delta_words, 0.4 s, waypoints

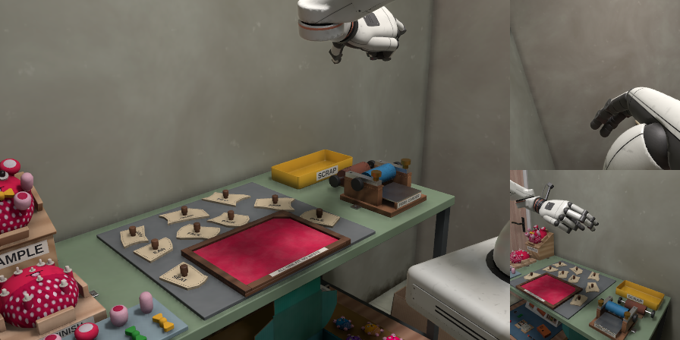R 246 163 1274, 2 57 82, 94 -30 18, 101, tips 22 5 177, 33 128 178, 9 126 178, -14 57 94, -30 55 85. Camera 1416, -1 34 94, 100 4 0

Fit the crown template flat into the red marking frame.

R left 50 down 9 away 4 tipnear 14 ccw 9 close 33t500516500i500482500m500480500r500500500l500500500
